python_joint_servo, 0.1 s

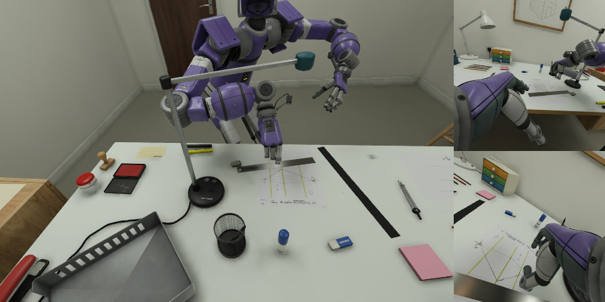R joints 81 63 -59 133 29 -99 99, 482 -264 95, 13 3 -99, 76 -64 8, 27, tips 16 18 106, 16 77 108, 7 43 74, -10 40 66. L joints 94 74 -79 125 118 -28 1, 405 92 141, -30 -65 -70, -83 54 -15, 96, tips 15 12 123, 21 -106 124, 4 -106 125, -13 -107 122. Torso joints 330. Camera 817 -687 602, -62 42 -66, 61 78 -8
right.servo_j([1.415, 1.098, -1.032, 2.314, 0.513, -1.731, 1.734])
right.gripper.move(0.027)
right.move_thumb(0.016, 0.018, 0.106)
right.move_index(0.016, 0.077, 0.108)
right.move_middle(0.007, 0.043, 0.074)
right.move_ring(-0.010, 0.040, 0.066)
left.servo_j([1.639, 1.296, -1.371, 2.179, 2.066, -0.485, 0.022])
left.gripper.move(0.096)
left.move_thumb(0.015, 0.012, 0.123)
left.move_index(0.021, -0.106, 0.124)
left.move_middle(0.004, -0.106, 0.125)
left.move_ring(-0.013, -0.107, 0.122)
torso.move(0.330)

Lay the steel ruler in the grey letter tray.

right.servo_j([1.413, 1.048, -1.088, 2.345, 0.523, -1.773, 1.694])
right.gripper.move(0.028)
right.move_thumb(0.016, 0.017, 0.106)
right.move_index(0.016, 0.077, 0.107)
left.servo_j([1.638, 1.295, -1.372, 2.179, 2.066, -0.484, 0.020])
